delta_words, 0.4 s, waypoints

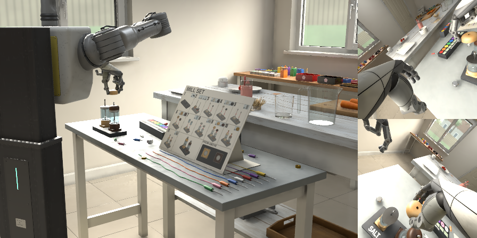R -329 324 2124, 0 100 -1, 71 0 71, 42, tips 14 21 134, 27 79 136, 7 79 135, -11 47 60. L -443 308 2359, 0 100 -3, -99 0 -15, 61, tips 12 -12 134, 25 -89 135, 7 -89 135, -11 -44 71. Base. Camera 529, 0 22 98, 100 0 0

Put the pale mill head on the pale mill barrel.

R left 21 down 8 away 3 ccw 8 close 15t499517497i498493499m500492498r500500500 L right 1 tipaway 0t500500500m500500500r500500500 B500500500
